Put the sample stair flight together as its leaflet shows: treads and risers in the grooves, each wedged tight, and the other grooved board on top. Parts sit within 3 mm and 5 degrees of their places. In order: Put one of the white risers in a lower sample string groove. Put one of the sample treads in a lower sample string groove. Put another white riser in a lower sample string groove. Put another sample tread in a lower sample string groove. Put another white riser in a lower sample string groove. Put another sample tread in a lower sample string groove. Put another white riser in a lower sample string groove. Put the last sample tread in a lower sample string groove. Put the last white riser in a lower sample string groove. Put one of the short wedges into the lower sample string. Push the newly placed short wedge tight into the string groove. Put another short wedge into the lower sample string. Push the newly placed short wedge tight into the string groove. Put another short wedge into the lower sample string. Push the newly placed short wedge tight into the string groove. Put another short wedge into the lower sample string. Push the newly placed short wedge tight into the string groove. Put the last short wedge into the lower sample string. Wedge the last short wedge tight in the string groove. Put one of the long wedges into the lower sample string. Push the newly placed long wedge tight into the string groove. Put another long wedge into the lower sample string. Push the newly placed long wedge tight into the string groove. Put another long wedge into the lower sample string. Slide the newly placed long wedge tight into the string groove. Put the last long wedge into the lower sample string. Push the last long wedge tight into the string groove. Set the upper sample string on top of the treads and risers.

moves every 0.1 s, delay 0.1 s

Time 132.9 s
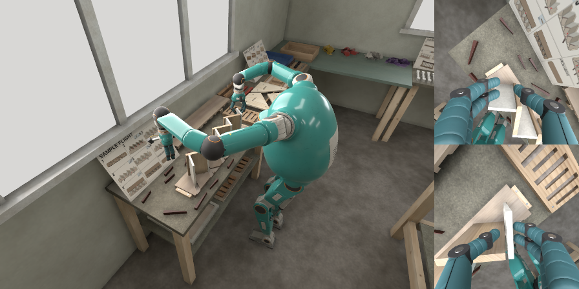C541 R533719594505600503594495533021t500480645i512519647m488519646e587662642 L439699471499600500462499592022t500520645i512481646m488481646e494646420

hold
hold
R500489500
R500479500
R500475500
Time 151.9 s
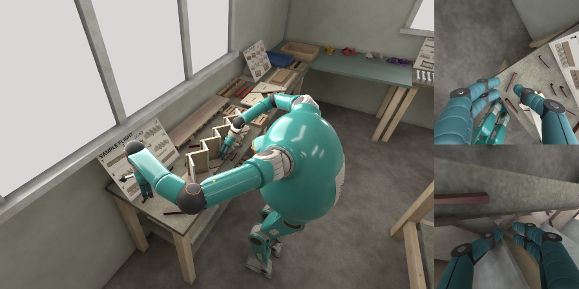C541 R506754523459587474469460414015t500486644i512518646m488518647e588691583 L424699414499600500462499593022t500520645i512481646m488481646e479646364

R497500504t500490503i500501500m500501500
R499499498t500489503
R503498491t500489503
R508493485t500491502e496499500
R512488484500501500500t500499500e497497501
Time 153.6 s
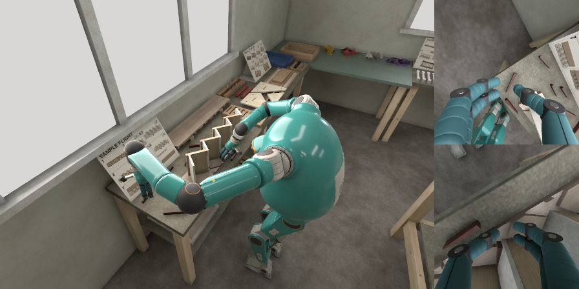C541 R510751516466594505420474446022t500479646i512519646m488519647e575701573 L424699415499600500462500593022t500520645i512481646m488481646e479646364

R501499494501517496500
R500498494500517495500
R500498494499517495500
R501499495499517495500e485500489
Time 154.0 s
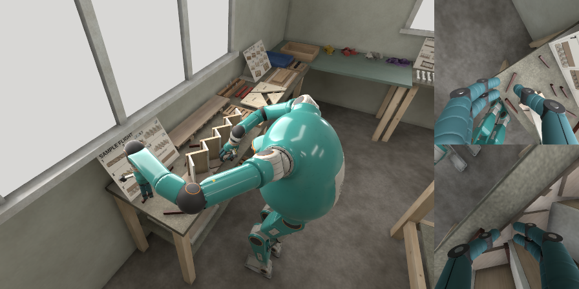C541 R511750513476596513406480473022t500479646i512519646m488519647e567706564 L424699415499600500462500593022t500520645i512481646m488481646e479646364

R501499494499517496500e483493493
R501498495499518496500e484491494
R501498495499518496500e486491494
R501499495498517496500e487491495
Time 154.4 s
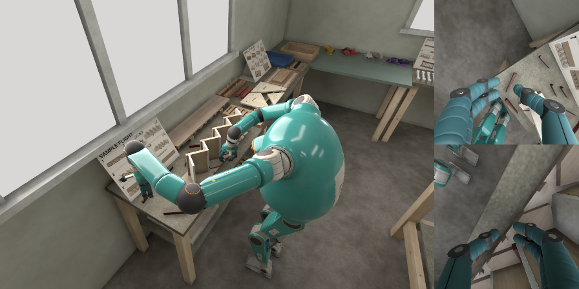C541 R512749511487598517401487500022t500479646i512519646m488519647e561703561 L424699415499600500462499593022t500520645i512481646m488481646e479646364

R501499495497517496500e489491497
R501499496497517496500e490492498
R501499496497517496500e492491499
R503499497497517496500e494491501
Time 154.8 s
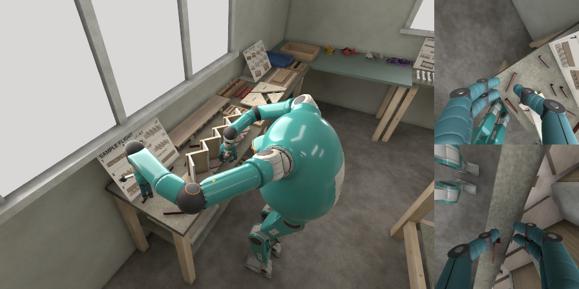C541 R512749509497599515404493526022t500479646i512519646m488519647e556699560 L424699415499600500462500593022t500520645i512481646m488481646e479646364

R506498500497515497500e498490505
R509500502498513497500e501491508
R506502500498510498500e500493505
R502504498498507499500e499496502
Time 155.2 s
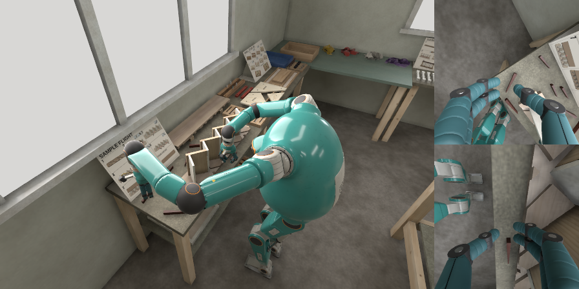C541 R515749508505599512412499547022t500479646i512519646m488519647e556695562 L424699415499600500462500593022t500520645i512481646m488481646e479646364

R500503498
R499501499500501500500
hold
hold
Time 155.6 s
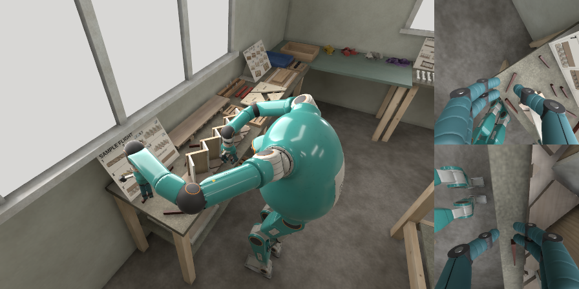C541 R515750508506599510414500551022t500479646i512519646m488519647e555695562 L424699415499600500462500593022t500520645i512481646m488481646e479646364

hold
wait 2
R500498500e498495501
R499496499500500501500e495490502
R497498499503500505500e494488502
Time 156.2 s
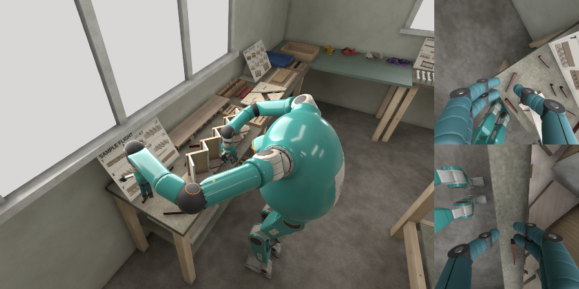C541 R515749508506599510414499551022t500479646i512519646m488519647e555694563 L424699415499600500462499593022t500520645i512481646m488481646e479646364

R498502501505499508500
R505501511504499507500
R513499521503499505500
R517497527503499504500
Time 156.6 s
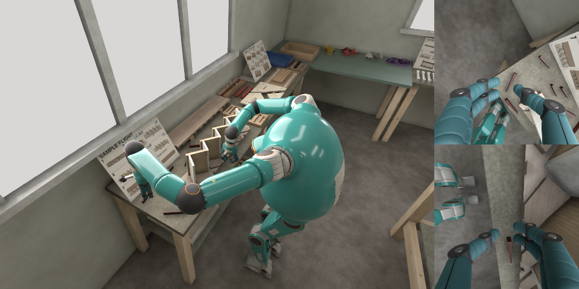C541 R516749511496599516414488550022t500479646i512519646m488519647e555691565 L424699414499600500462499593022t500520645i512481646m488481646e479646364

R516497526502500503500
R512502522501500502500e520493517
R509507517501500501500
R504506510
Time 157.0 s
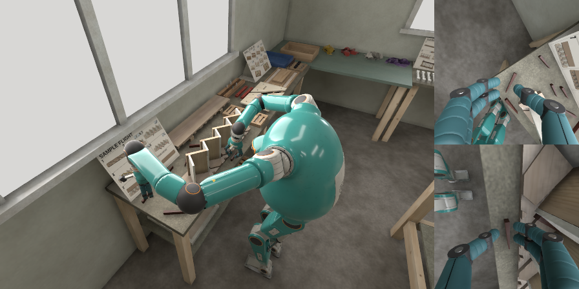C541 R522749522491598519414483549022t500479646i512519646m488519647e565688574 L424699415499600500462499593022t500520645i512481646m488481646e479646364

hold
R500500500
hold
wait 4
R499507502
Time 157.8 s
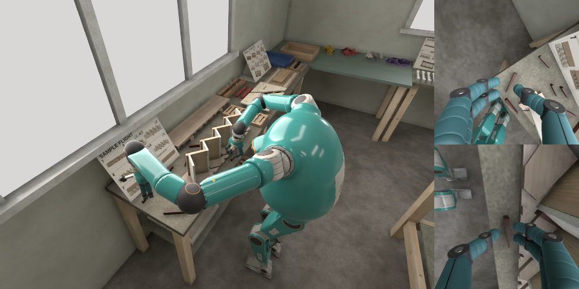C541 R523750523491598519415483549022t500479646i512519646m488519647e567688575 L424699415499600500462500593022t500520645i512481646m488481646e479646364

R498513503
R498515503
R499513502
R499512502
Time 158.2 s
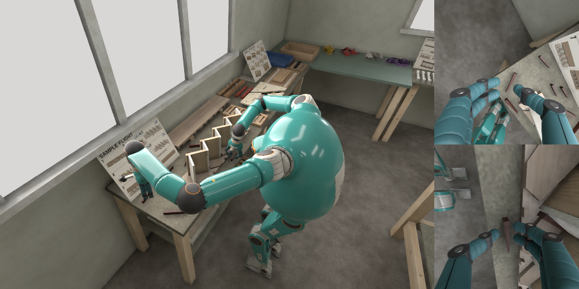C541 R522755524492598519415483549022t500479646i512519646m488519647e569691575 L424699415499600500462500593022t500520645i512481646m488481646e479646364

R499511502
R500507501
hold
hold
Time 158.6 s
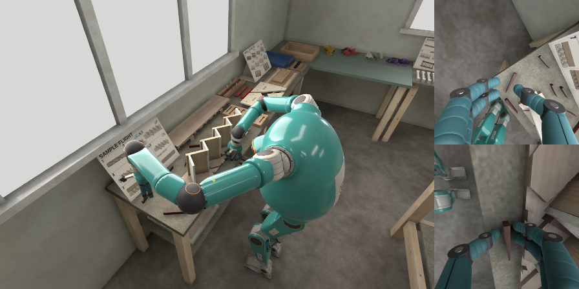C541 R522759525492598519414483549022t500480645i512519646m488519647e569692575 L424699415499600500462499593022t500520645i512481646m488481646e479646364

hold
Rt500504500i500495500m500495500
hold
Rm500495500
Rt500504501i500495500m500494500
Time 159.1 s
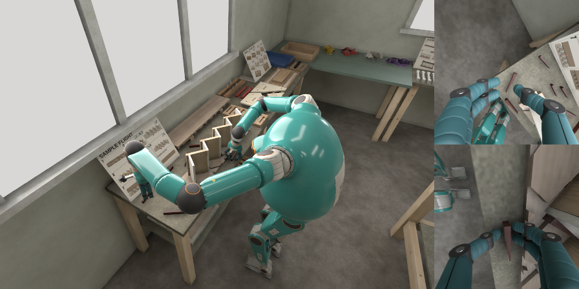C541 R522759525492598519414483549016t500483645i512516647m488516647e569692575 L424699414499600500462500593022t500520645i512481646m488481646e479646364

Ri500495500m500495500
Rt500504501i500495500m500494500
Rt500505500i500495500m500494500
Rt500501499i500499499m500498499
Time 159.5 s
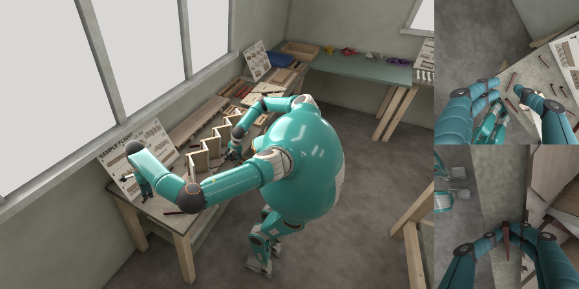C541 R522759524492598519414483549007t500486646i512511647m488511647e569692575 L424699415499600500462499593022t500520645i512481646m488481646e479646364

Rt500510495i500492496m500492496
Rt500519490i500486493m500485492
Rt500525486i500481491m500481490
Rt500524487
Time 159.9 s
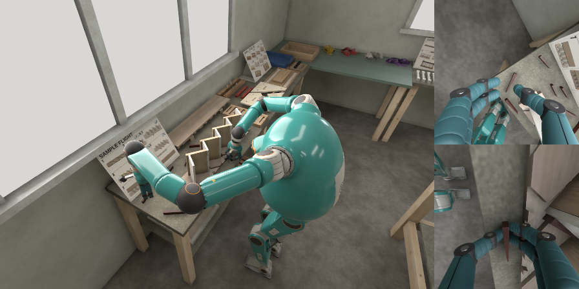C541 R522759525492598519414483549004t500488645i512510646m488509646e569692575 L424699415499600500462500593022t500520645i512481646m488481646e479646364

hold
hold
R501490497
R502483494
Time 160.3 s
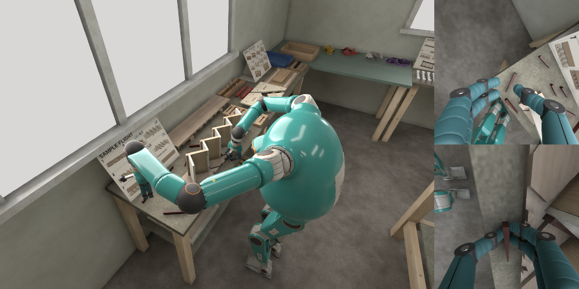C541 R522759525492598519415483549003t500489645i512510646m488509646e569692575 L424699415499600500462500593022t500520645i512481646m488481646e479646364

R506493490500498500500
R512507489500495500500
R516509502500491499500
R518505518500488499500e521488518
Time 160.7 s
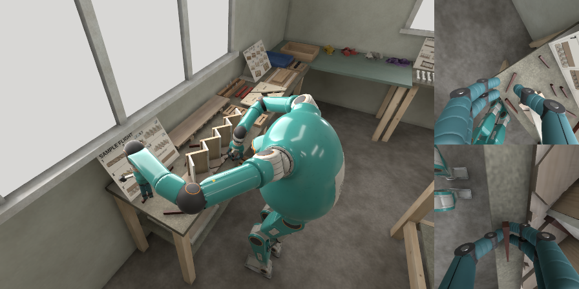C541 R525757521491598519413483546003t500489645i512510646m488509646e569693574 L424699414499600500462500593022t500520645i512481646m488481646e479646364

R518500526499487499500
R516497528499487498500
R515495528499488498500
R514494528500488499500
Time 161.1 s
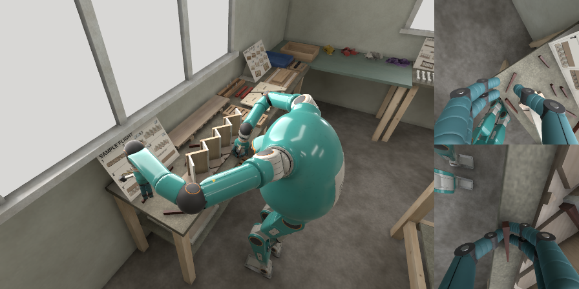C541 R533757532489598516405485526003t500489644i512510646m488509646e583683585 L424699415499600500462499593022t500520645i512481646m488481646e479646364

R514494529500488499500
R514494529500489498500
R513493528500489498500
R512493529500489499500
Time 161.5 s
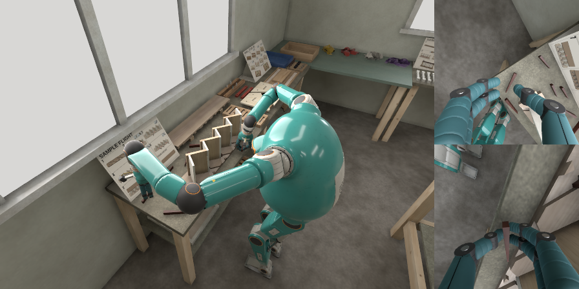C541 R539754543489598514401487511003t500489644i512510646m488509646e593676589 L424699415499600500462499593022t500520645i512481646m488481646e479646364

R512493529500489499500
R512493529500489499500e527473504
R512493529500489499500
R512493530500489499500
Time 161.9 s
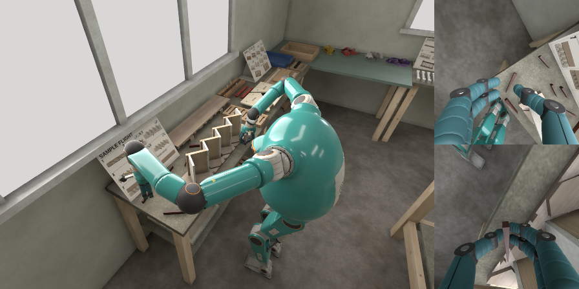C541 R545751558488599511401489492003t500489644i512510646m488509646e609662592 L424699415499600500462499593022t500520645i512481646m488481646e479645364

R512493530500488498500
R510493528501487498500
R504494520501488499500
R499497511500489499500
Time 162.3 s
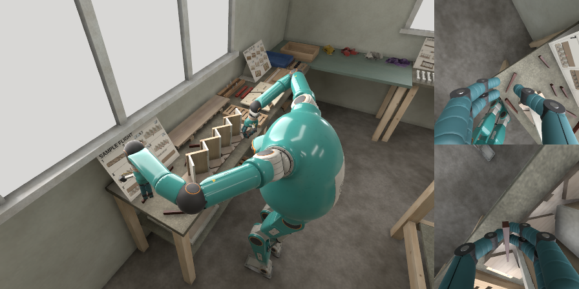C541 R550748570488599510404491474003t500489644i512510646m488509646e618655591 L424699415499600500462499593022t500520645i512481646m488481646e479646364

R496501509500491499500
R496505510501495499500
R497505507501498500500
hold
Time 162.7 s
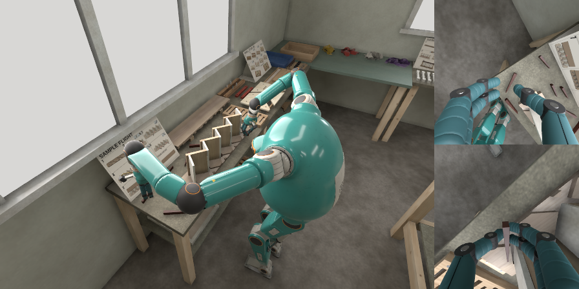C541 R548749574488599509407492463003t500489644i512510646m488509646e617655591 L424699415499600500462500593022t500520645i512481646m488481646e479646364

hold
hold
Rt500522488i500481491
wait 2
R494503504500499500500
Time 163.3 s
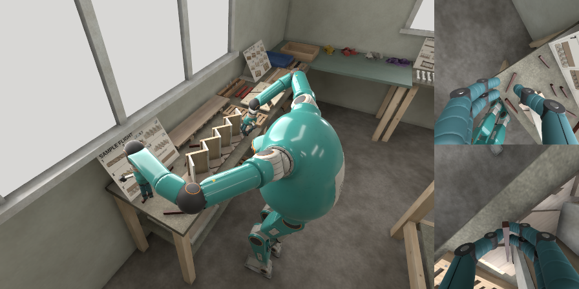C541 R548749574488599509407492463003t500489645i512510646m488509646e617655591 L424699415499600500462500593022t500520645i512481646m488481646e479646364

R488506508499497500500
R488508508
R491509506500498501500
R495510503
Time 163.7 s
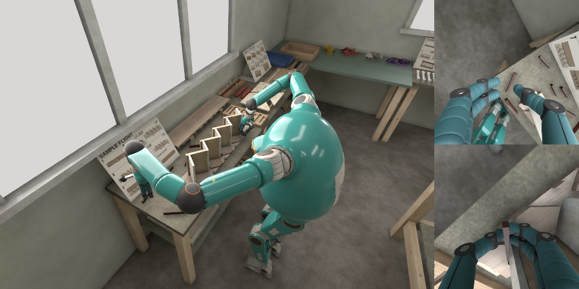C541 R544752577488599507409492460003t500489645i512510646m488509646e614657592 L424699415499600500462500593022t500520645i512481646m488481646e479646364

R498509501
R500505500
R500502500
hold
hold
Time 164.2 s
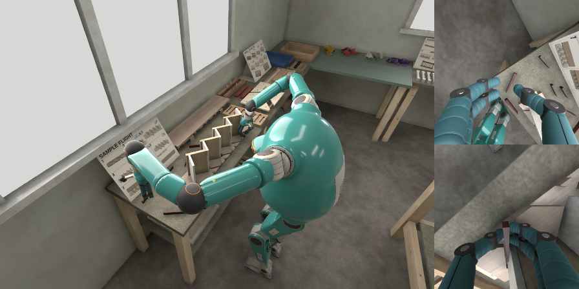C541 R543754578487599508409491459003t500489644i512510646m488509646e613659592 L424699414499600500462500593022t500520645i512481646m488481646e479646364

Rt500517492i500486493m500486493
Rt500506498i500495498m500495498
Rt500499500i500501500m500501500
Rt500498500i500502500m500502500
Rt500496500i500503500m500503500
Rt500495500i500503499m500503499
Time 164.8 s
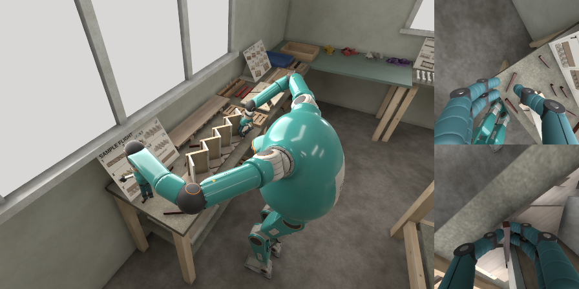C541 R543754578487599508409491459007t500488644i512512647m488511647e613660592 L424699414500600500462500593022t500520645i512481646m488481646e479646364

Rt500492501i500505500m500507500
Rt500490502m500506500
Rt500490503
Rt500491503
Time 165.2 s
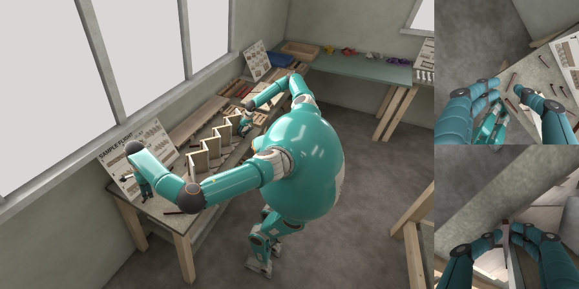C541 R543754578487599508409491459016t500483644i512516646m488517646e613660592 L424699414499600500462499593022t500520645i512481646m488481646e479646364

Rt500491503i500503501
Ri500501500
Rt500492502
Rt500492502
R502502501
R503498498500496501500
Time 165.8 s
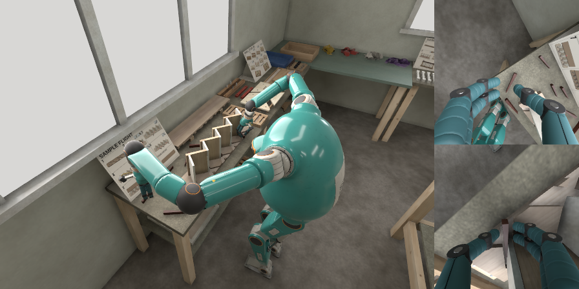C541 R543754578487599508409491459022t500479645i512518646m488518647e613660592 L424699414499600500462499593022t500520645i512481646m488481646e479646364

R505494494500492503500t500494502
R504490491500488506500t500504500
R504490489499485508500t500507499
R504494489498484508500t500507499
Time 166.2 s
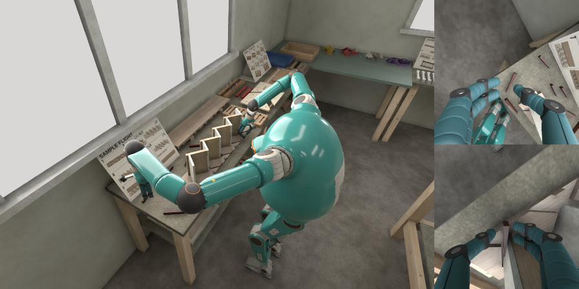C541 R544751575480598505417486447026t500475647i512518646m488518647e619656591 L424699415499600500462499593022t500520645i512481646m488481646e479646364

R503499490498483508500
R502500490498483508500
R502500490498484508500
R502500490497483507500
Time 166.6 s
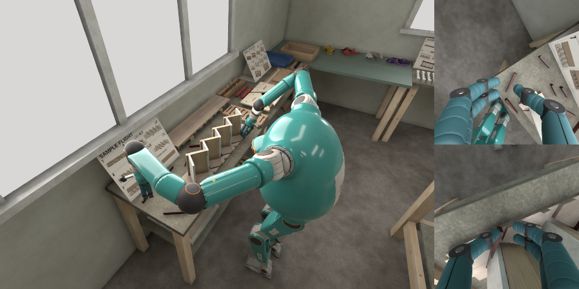C541 R545750570468595496435474428021t500480646i512518646m488518647e624653590 L424699415499600500462499593022t500520645i512481646m488481646e479646364

R502501491496483507500
R500504493496483507500
R500507496496484506500
R498508500497488505500
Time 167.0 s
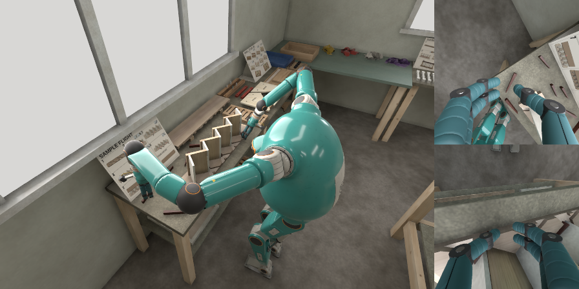C541 R545751566461590481459464416021t500480646i512518646m488518647e626653589 L424699415499600500462499593022t500520645i512481646m488481646e479646364

R497507503498492503500e495501502
R497505506499495501500
R496501510500498501500
R496499515
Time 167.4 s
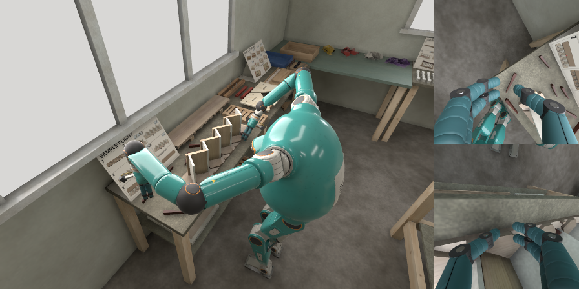C541 R544754567460588474469460413021t500480646i512518646m488518647e624654590 L424699415499600500462500593022t500520645i512481646m488481646e479646364

R495500519
R494500520
R494501520
R496501517
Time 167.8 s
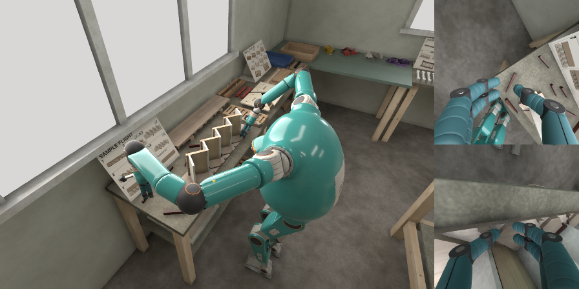C541 R542753576459588474470460413021t500480646i512518646m488518647e623655590 L424699415499600500462499593022t500520645i512481646m488481646e479646364

R498501513
R498501510
R497501507
R497500505t500499500
